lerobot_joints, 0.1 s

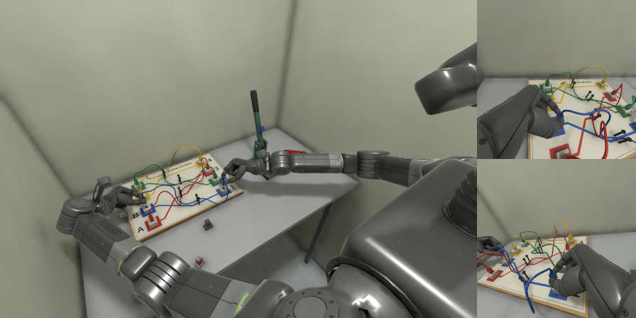R joints 57 28 -72 87 34 -24 88, 577 39 77, 6 80 -59, 100 -2 9, 1, tips 15 36 124, 16 59 125, 7 45 63, -10 43 56, -22 42 51. L joints 54 21 17 43 52 -79 -9, 647 332 80, -3 -74 -67, -100 -3 8, 1, tips 16 -35 124, 16 -58 125, 7 -45 63, -10 -43 56, -22 -42 51. Torso joints 257. Base. Camera 41 331 674, 65 -43 -63, -54 -84 1
{"right_j1.pos": 56.6, "right_j2.pos": 28.2, "right_j3.pos": -71.8, "right_j4.pos": 87.2, "right_j5.pos": 34.2, "right_j6.pos": -23.9, "right_j7.pos": 88.1, "right_grip.pos": 1, "right_thumb_x.pos": 15.3, "right_thumb_y.pos": 35.6, "right_thumb_z.pos": 123.8, "right_index_x.pos": 15.7, "right_index_y.pos": 59.0, "right_index_z.pos": 125.2, "right_middle_x.pos": 6.7, "right_middle_y.pos": 45.2, "right_middle_z.pos": 62.5, "right_ring_x.pos": -9.7, "right_ring_y.pos": 42.7, "right_ring_z.pos": 56.0, "right_little_x.pos": -22.0, "right_little_y.pos": 41.8, "right_little_z.pos": 50.9, "left_j1.pos": 54.1, "left_j2.pos": 21.1, "left_j3.pos": 16.9, "left_j4.pos": 43.4, "left_j5.pos": 51.6, "left_j6.pos": -79.3, "left_j7.pos": -8.8, "left_grip.pos": 1, "left_thumb_x.pos": 15.6, "left_thumb_y.pos": -35.2, "left_thumb_z.pos": 123.7, "left_index_x.pos": 16.1, "left_index_y.pos": -58.2, "left_index_z.pos": 125.1, "left_middle_x.pos": 6.6, "left_middle_y.pos": -44.9, "left_middle_z.pos": 63.2, "left_ring_x.pos": -10.0, "left_ring_y.pos": -43.1, "left_ring_z.pos": 55.8, "left_little_x.pos": -22.1, "left_little_y.pos": -42.2, "left_little_z.pos": 50.6, "t1.pos": 257.2, "forward.pos": 0.0, "left.pos": 0.0, "turn_left.pos": 0.0}

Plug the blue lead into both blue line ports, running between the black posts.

{"right_j1.pos": 55.9, "right_j2.pos": 28.0, "right_j3.pos": -71.3, "right_j4.pos": 86.8, "right_j5.pos": 32.8, "right_j6.pos": -23.3, "right_j7.pos": 87.8, "right_grip.pos": 0, "right_thumb_x.pos": 16.9, "right_thumb_y.pos": 46.0, "right_thumb_z.pos": 120.7, "right_index_x.pos": 16.9, "right_index_y.pos": 48.9, "right_index_z.pos": 122.1, "right_middle_x.pos": 6.6, "right_middle_y.pos": 45.3, "right_middle_z.pos": 63.1, "right_ring_x.pos": -9.9, "right_ring_y.pos": 42.1, "right_ring_z.pos": 56.6, "right_little_x.pos": -21.5, "right_little_y.pos": 41.2, "right_little_z.pos": 51.1, "left_j1.pos": 54.1, "left_j2.pos": 21.1, "left_j3.pos": 16.9, "left_j4.pos": 42.7, "left_j5.pos": 51.9, "left_j6.pos": -78.8, "left_j7.pos": -10.2, "left_grip.pos": 0, "left_thumb_x.pos": 17.1, "left_thumb_y.pos": -46.1, "left_thumb_z.pos": 120.0, "left_index_x.pos": 17.7, "left_index_y.pos": -48.2, "left_index_z.pos": 121.7, "left_middle_x.pos": 6.5, "left_middle_y.pos": -44.9, "left_middle_z.pos": 63.1, "left_ring_x.pos": -10.1, "left_ring_y.pos": -43.4, "left_ring_z.pos": 55.8, "left_little_x.pos": -21.7, "left_little_y.pos": -42.2, "left_little_z.pos": 50.5, "t1.pos": 257.2, "forward.pos": 0.0, "left.pos": 0.0, "turn_left.pos": 0.0}
